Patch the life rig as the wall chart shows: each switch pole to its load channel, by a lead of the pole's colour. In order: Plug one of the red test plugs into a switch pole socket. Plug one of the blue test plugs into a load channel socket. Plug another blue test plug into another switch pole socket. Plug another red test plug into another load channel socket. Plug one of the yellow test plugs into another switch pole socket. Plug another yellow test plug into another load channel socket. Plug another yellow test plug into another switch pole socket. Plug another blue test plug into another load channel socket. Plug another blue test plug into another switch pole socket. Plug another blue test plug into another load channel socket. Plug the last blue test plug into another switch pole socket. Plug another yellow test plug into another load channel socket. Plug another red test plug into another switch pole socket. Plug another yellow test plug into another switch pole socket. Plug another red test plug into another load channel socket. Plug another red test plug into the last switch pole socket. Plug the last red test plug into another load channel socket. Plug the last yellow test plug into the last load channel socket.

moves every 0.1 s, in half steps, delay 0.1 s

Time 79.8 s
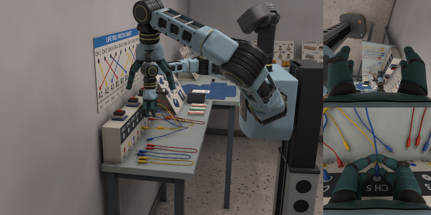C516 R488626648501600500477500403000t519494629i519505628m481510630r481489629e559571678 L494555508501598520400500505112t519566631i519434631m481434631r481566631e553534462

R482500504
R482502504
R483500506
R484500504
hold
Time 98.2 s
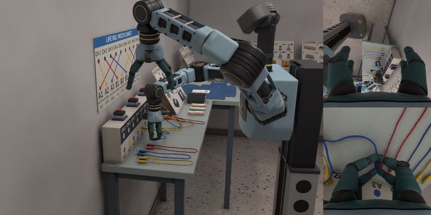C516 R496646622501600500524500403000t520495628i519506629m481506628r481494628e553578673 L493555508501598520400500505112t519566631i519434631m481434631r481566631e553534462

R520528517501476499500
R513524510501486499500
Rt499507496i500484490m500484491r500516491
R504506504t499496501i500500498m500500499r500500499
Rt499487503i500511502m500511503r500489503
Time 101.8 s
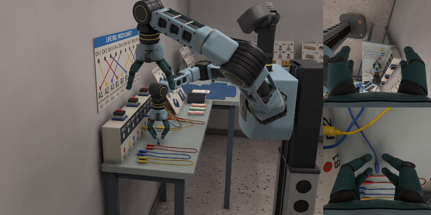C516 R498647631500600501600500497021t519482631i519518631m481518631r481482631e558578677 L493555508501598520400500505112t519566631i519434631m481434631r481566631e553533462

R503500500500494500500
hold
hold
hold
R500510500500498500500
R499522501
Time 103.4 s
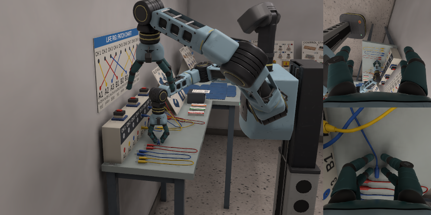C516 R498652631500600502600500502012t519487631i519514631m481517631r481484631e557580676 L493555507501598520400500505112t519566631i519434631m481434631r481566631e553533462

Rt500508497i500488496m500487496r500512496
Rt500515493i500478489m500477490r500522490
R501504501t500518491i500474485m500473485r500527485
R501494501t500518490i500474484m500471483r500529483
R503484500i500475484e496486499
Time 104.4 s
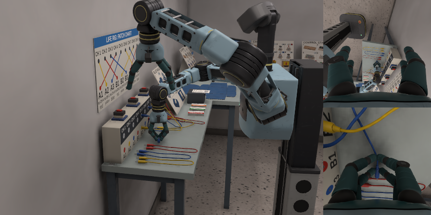C516 R498649631500600502600500502000t519493629i519506629m481511630r481489630e557578677 L493555508501598520400500505112t519566631i519434631m481434631r481566631e553534461

R500498500
hold
hold
R510484499500508500500
R517470497499516499500
R534462495499534499500
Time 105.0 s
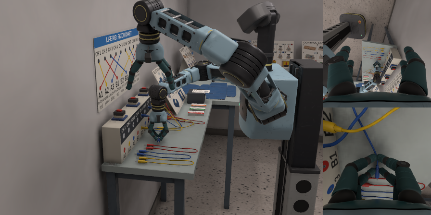C516 R498648631500600502600500500000t519493629i519506629m481511630r481489630e558577677 L493555508501598520400500505112t519566631i519434631m481434631r481566631e553534461

R547462491500550500500
R548458486500566500500
R537454481500578500500
R522460462499584499500e489484491 Le499500504
R509474441499586499500
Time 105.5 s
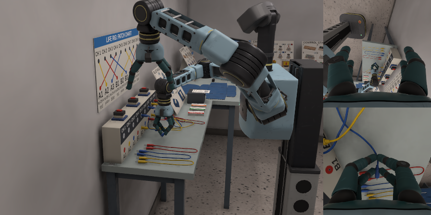C516 R506639629500600501592501460000t519493629i519506629m481511630r481489630e561575680 L493555508501598520400500505112t519566631i519434631m481434631r481566631e553534461

R501488424499586499500
R495498418500586500500
R489512432499586501500
R482522450499586501500
R465524473499586501500e466506469
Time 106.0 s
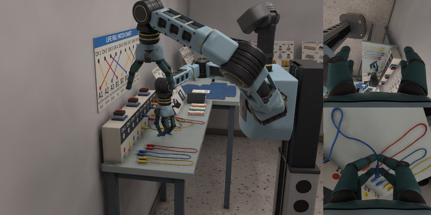C516 R505638614500600501552500414000t519493629i519506629m481511630r481489630e552575673 L493555507501598520400500505112t519566631i519434631m481434631r481566631e553534462

R446518491500586500500
R438514499500580500500
R436510504500572500500
R442508504500560503500
R449504505500548503500
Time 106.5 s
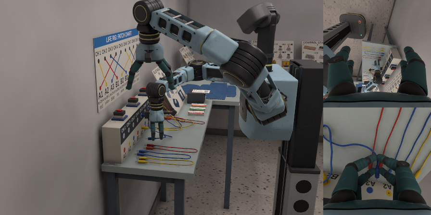C516 R494642612501600500497500400000t518493629i519506629m481511630r481489630e546576666 L493555507501598520400500505112t519566631i519434631m481434631r481566631e553534462

R459502507500532503500
R469500505500518503500
R482500504
hold
hold
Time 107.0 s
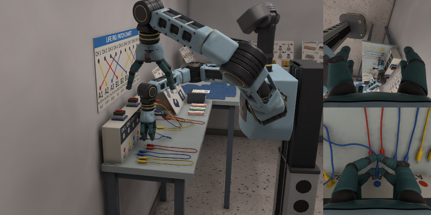C516 R486643613500600500479500402000t518493629i519506629m481511630r481489630e544577663 L493555507501598520400500505112t519566631i519434631m481434631r481566631e553534462

hold
hold
R494498503
R489498503
R484498504
R484500504
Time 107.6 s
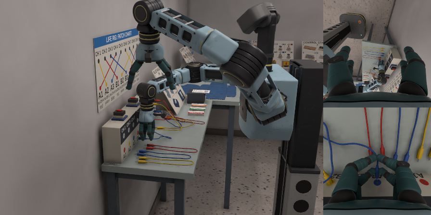C516 R485643613500600500479500402000t518494629i519506629m481511630r481489630e544577662 L493555507501598520400500505112t519566631i519434631m481434631r481566631e553534462

R484500504
R484500504
R484500504
R483500506
R482500507
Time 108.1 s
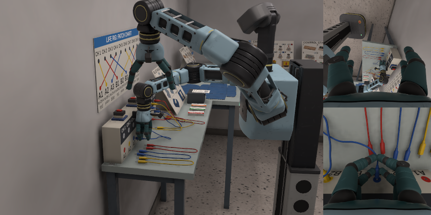C516 R482643614500600500479500402000t518494629i519506629m481511630r481489630e542578660 L494555507501598520400500505112t519566631i519434631m481434631r481566631e553534462

R483500506
R483500506
hold
hold
hold
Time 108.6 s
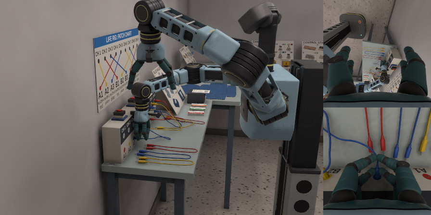C516 R480643614501600500479500402000t518494629i519506629m481511630r481489630e541578658 L494555507501598520400500505112t519566631i519434631m481434631r481566631e553534462

R493500504
hold
hold
R497500503500502500500t500514492i500478486m500474485r500526485
R501500501t500504497i500491494m500486493r500514493
Rt500492501i500507501m500502500r500498500
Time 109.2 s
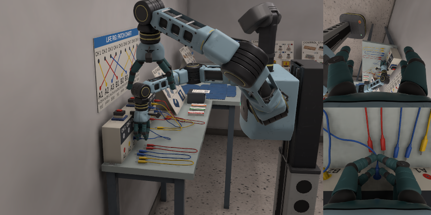C516 R480643614501600500478500402000t518493629i519506629m481511630r481489630e541578658 L494555507501598520400500505112t519566631i519434631m481434631r481566631e553534462

R501500501t500488502i500513502m500507501r500492501
Rt500488503i500514503m500508501r500492501
Rt500494501i500509502m500507501r500493501
Rm500503500r500498500
R506494500i500501500
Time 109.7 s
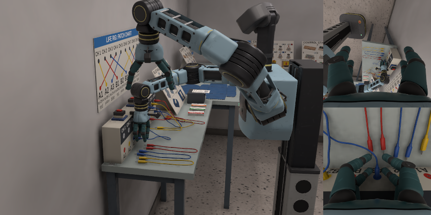C516 R479643615501600500478500402022t518481631i519519631m481520631r481481631e541578659 L493555507501598520400500505112t519566631i519434631m481434631r481566631e553534462

R508482500m500499500r500501500
R513468493
R520466472e494480494
R527474445499500499500
R530494425500502497500
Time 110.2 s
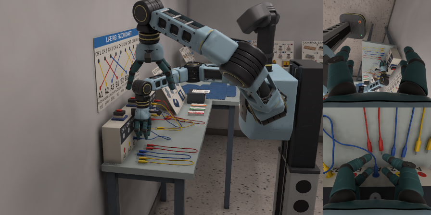C516 R482638611500600500478500402022t518481631i519519631m481519631r481481631e541575659 L493555508501598520400500505112t519566631i519434631m481434631r481566631e553534462

R529514418
R520536438
R513548465499500499500
R507546487
R504534499
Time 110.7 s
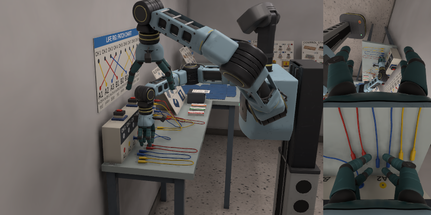C516 R486645599502600500477500403022t518481631i519519631m481519631r481482631e538579653 L493556507501598520400500505112t519566631i519434631m481434631r481566631e553534462

R503518500
hold
hold
R501500501
hold
hold
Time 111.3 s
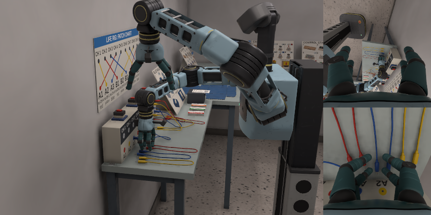C516 R486647599502600499477500403022t518481631i519519631m481519631r481482631e538580653 L493555507501598520400500505112t519566631i519434631m481434631r481566631e553534462

hold
R503510503
R503522503
R503530503
R504532501
R504522501
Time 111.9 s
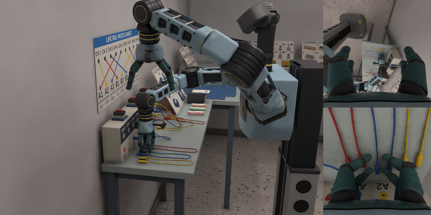C516 R486651599502600499477500403022t518481631i519519631m481519631r481482631e539582653 L493555507501598520400500505112t519566631i519434631m481434631r481566631e553534462

hold
R501506501
Re497498494
R501506501500500500500t500504500i500495500m500495500r500504500
Rm500496500
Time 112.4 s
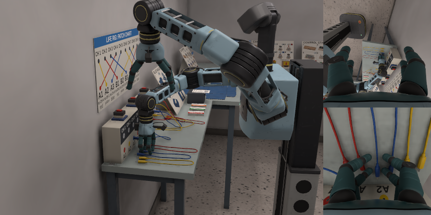C516 R486652599501600500477500403020t518482631i519518631m481518631r481482631e538582652 L494555507501598520400500505112t519566631i519434631m481434631r481566631e553533461

Rt500504500i500495500m500496500
Rt500504500i500496500m500496500r500504500
Rt500504500i500497500m500496500r500504500
Rt500501500i500499500m500499500r500502500
Rt500505498i500491496m500492497r500508497
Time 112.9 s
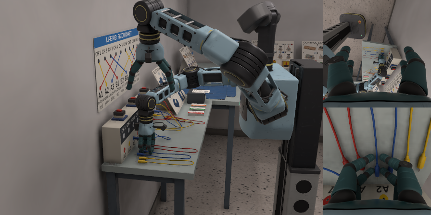C516 R486652599501600500477500403009t518488631i519512631m481514631r481486631e538582652 L493555507501598520400500505112t519566631i519434631m481434631r481566631e553533461

Rt500510495i500482492m500483493r500517493
R503502503t500511495i500482491m500482492r500518492
R504494501t500513493i500479488m500475487r500524487
R504482501t500516492i500476485m500472484r500528484
R503464503
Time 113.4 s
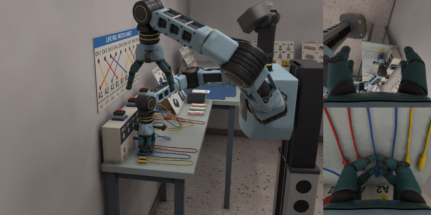C516 R486652599501600500477500403000t518492629i519505628m481511630r481489630e538582653 L493556507501598520400500505112t519566631i519434631m481434631r481566631e553533461

R503448503
R504430516m500472484
R507416530
R509412550501500501500e521458538 Le499500504
R511414559500498503500e525456543
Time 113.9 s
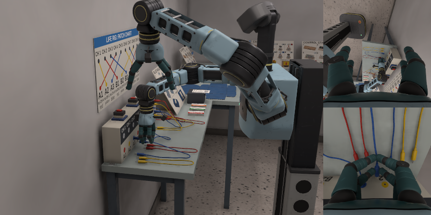C516 R486638603501600500477500403000t518493629i519504628m481511630r481489630e540576657 L493555507501598520400500505112t519566631i519434631m481434631r481566631e553533461

R508426562e525464540
R502440554
R495460538
R488478523
R489490511
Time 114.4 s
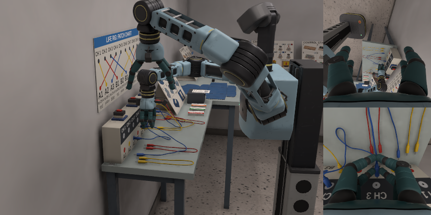C516 R486627613500600499478499402000t518493629i519504628m481511630r481489630e545570663 L493555508501598520400500505112t519566631i519434631m481434631r481566631e554533462

hold
R499498501501500501500
hold
hold
hold
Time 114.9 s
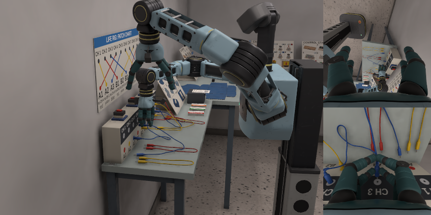C516 R485626613500600500478500402000t518493629i519504628m481511630r481489630e544570663 L493555507501598520400500505112t519566631i519434631m481434631r481566631e554533462

R494500503
R486500503
R482500504
R482500504
R483500506
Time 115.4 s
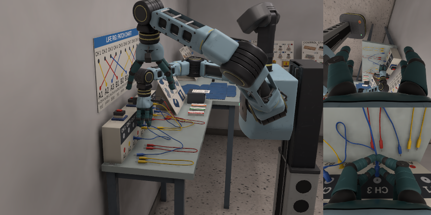C516 R482626614500600500478500402000t518493629i519504628m481511630r481489630e543570661 L493555507501598520400500505112t519566631i519434631m481434631r481566631e554533462

R484500504
R484500504
R483500506
R482500507
R483502506
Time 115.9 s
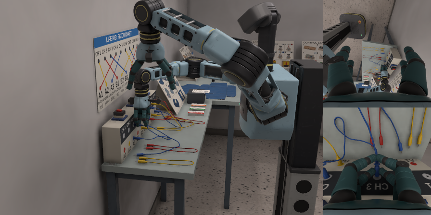C516 R480626614500600500478500402000t518493629i519504628m481511630r481489630e542571659 L494555507501598520400500505112t519566631i519434631m481434631r481566631e553533462

R483502506
hold
R489502506
hold
hold
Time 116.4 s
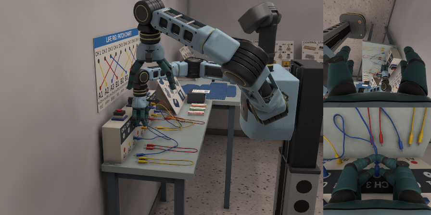C516 R478626615500600500478500402000t518493629i519504628m481510630r481489630e541571658 L494555507501598520400500505112t519566631i519434631m481434631r481566631e553533462

hold
R497500503i500478486m500473484
R501500501500500500500t500509496i500486492m500480490r500520490
R501500501t500498500i500502500m500495498r500505498
R501500501t500490502i500513503m500507501r500494501
Rt500489502i500515503m500508501r500493501
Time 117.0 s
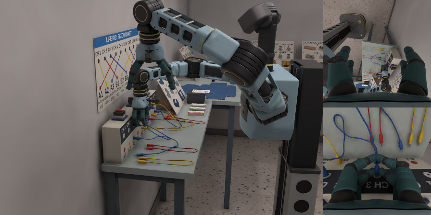C516 R478626615500600500478500402000t518491629i519505628m481511630r481487630e541571658 L493555507501598520400500505112t519566631i519434631m481434631r481566631e553533462

Rm500508501r500493501
Ri500506501m500504501r500496501
R507496499t500499500m500501500r500499500
R510484496
R514472486500496500500
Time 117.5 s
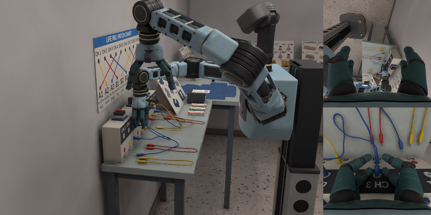C516 R478626615500600500478500402021t518481631i519518631m481519631r481481631e541571659 L493555507501598520400500505112t519566631i519434631m481434631r481566631e554533462

R519468465500490500500
R522472437500484500500
R526484407500476497500e478490455
R526502393500472497500e471494439
R522538405500466497500
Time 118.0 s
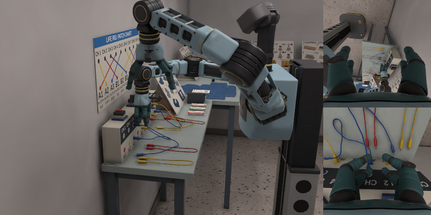C516 R482622604501600500488500401021t518481631i519518631m481518631r481481631e539568653 L493555508501598520400500505112t519566631i519434631m481434631r481566631e554533462

R516574431499464499500
R510596465499466499500
R507602487497472500500
R504592501499478501500
R504576504499482501500
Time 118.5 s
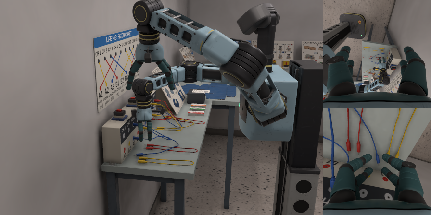C516 R484637592502600501511500401021t518481631i519518631m481518631r481481631e536576647 L493555507501598520400500505112t519566631i519434631m481434631r481566631e554534462

R504556504499486501500
R503536503499490501500
R501520501
Re499498496
hold
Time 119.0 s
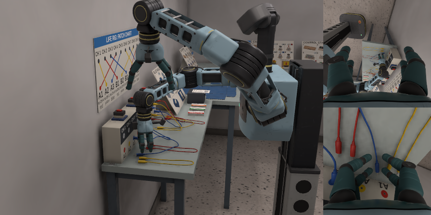C516 R484647593502600500519500402021t518481631i519518631m481518631r481481631e536580647 L493555507501598520400500505112t519566631i519434631m481434631r481566631e554534462

hold
hold
hold
R503508503500496500500
R501518504500494500500
R503528503
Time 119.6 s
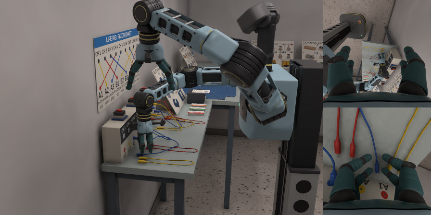C516 R484648593502600500520500402021t518481631i519518631m481518631r481481631e536580647 L493555507501598520400500505112t519566631i519434631m481434631r481566631e554533462

R503530503
R503522503
Rt500504500i500495500m500495500r500504500
hold
Rt500504500i500495500r500504500
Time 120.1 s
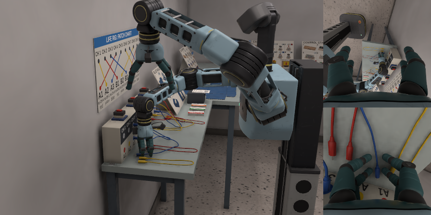C516 R484652593501600500522500402017t518483631i519517631m481517631r481483631e536582647 L493555507501598520400500505112t519566631i519434631m481434631r481566631e554533462

Rt500504500i500496500m500496500r500504500
R503504503501500499500t501500500i500499500m500499500r500501500
Rt500505498i500491497m500491497r500509497
Rt500512495i500481491m500480491r500519492
Rt500518491i500473484m500472484r500528485
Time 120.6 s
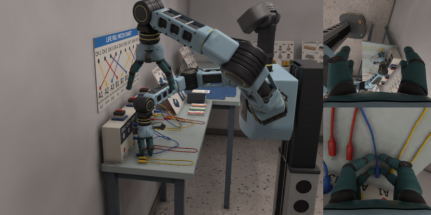C516 R484652593501600501522500402004t519489630i519509630m481512630r481488630e536582647 L493555507501598520400500505112t519566631i519434631m481434631r481566631e554533462

Rt500515493m500472485r500527485
Rt500508497i500487493m500480491r500519491
R501500501t500510495i500484491m500477488r500522488
R501492501t500513493i500479487m500472484r500527484
R501482501t500514492i500478486m500471483r500528483
R501462501
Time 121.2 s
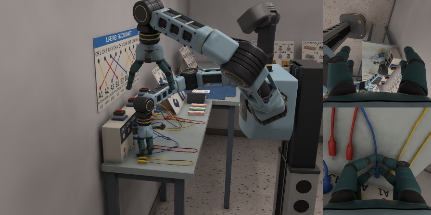C516 R484652593502600501522500402000t519493628i519504628m481510630r481489630e536582646 L493556507501598520400500505112t519566631i519434631m481434631r481566631e554533462

R504442501500502500500
R503412500500506500500t500514493
R503390503500510500500e501448507 Le499500501
R505374520500514500500
R514374545500518500500
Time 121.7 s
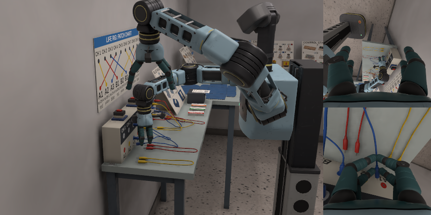C516 R484634593501600501517500401000t519493628i519504628m481510630r481489630e536574649 L493555507501598520400500505112t519566631i519434631m481434631r481566631e554533462

R522402585500520500500
R530438619500520500500
R534470643500518500500e566488601
R537488654500516500500e577494601
R537496657500516500500
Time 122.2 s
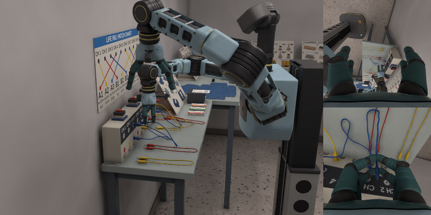C516 R489621616500600500504500400000t519493628i519504628m481510630r481489630e547568666 L493555508501598520400500505112t519566631i519434631m481434631r481566631e554533462

R538498656501518499500
R538500656501518499500
R537502654501518499500
R535512653500518500500e582508554
R535526645501518499500
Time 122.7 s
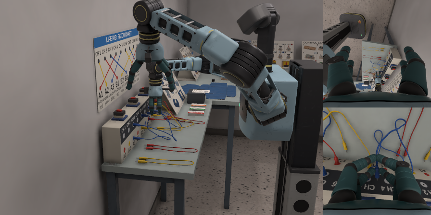C516 R497621648500600500492500400000t519493628i519504628m481510630r481489630e565570682 L493555508501598520400500505112t519566631i519434631m481434631r481566631e554534462

R527558613503518500500
R521588575503518500500
R508600540503516500500
R500592517500512500500
R490566507500508500500
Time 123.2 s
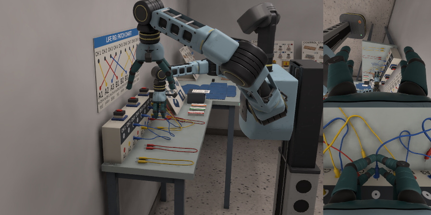C516 R500637664500600500480500402000t519493628i519504628m481510630r481489630e573575686 L493555508501598520400500505112t519566631i519434631m481434631r481566631e553533462

R486540503
R487518501501502501500
hold
hold
hold
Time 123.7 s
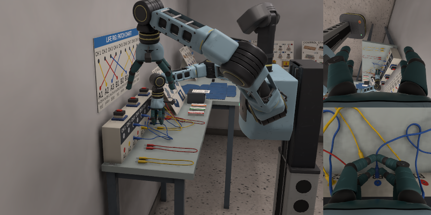C516 R497642664500600500478500402000t519493628i519504628m481510630r481489630e571577685 L493555508501598520400500505112t519566631i519434631m481434631r481566631e554533462

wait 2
R496500499
R489500500
R483500500
R483500503
R483500503
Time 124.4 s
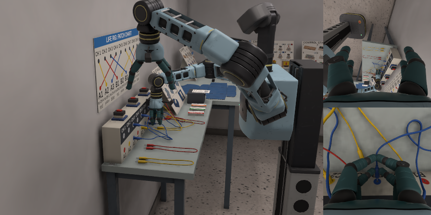C516 R495643664500600500478500402000t519493628i519504628m481510630r481489630e568577684 L493555508501598520400500505112t519566631i519434631m481434631r481566631e554533462

R484500504
R484498501
R484498504
R482500504
R482502504
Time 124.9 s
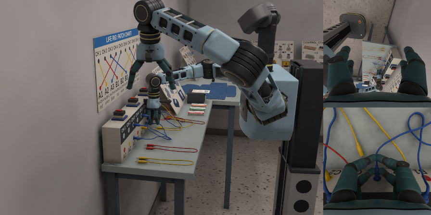C516 R492643665501600500478500402000t519493628i519504628m481510630r481489630e566577682 L494555508501598520400500505112t519566631i519434631m481434631r481566631e553533462

R483500503
hold
hold
R493500501
hold
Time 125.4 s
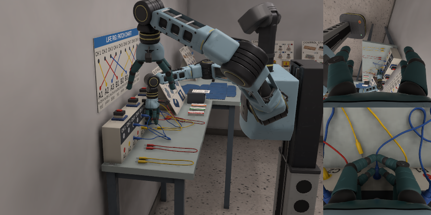C516 R491643665501600500478500402000t519493628i519504628m481510630r481489630e564577682 L494555508501598520400500505112t519566631i519434631m481434631r481566631e553533462

hold
hold
R497498500499500501500r500528484
R501498499t500508496i500486492m500480489r500521489e499492501
Rt500497501i500502500m500495498r500505498
R501498499500500500500t500489503i500513503m500507501r500494501
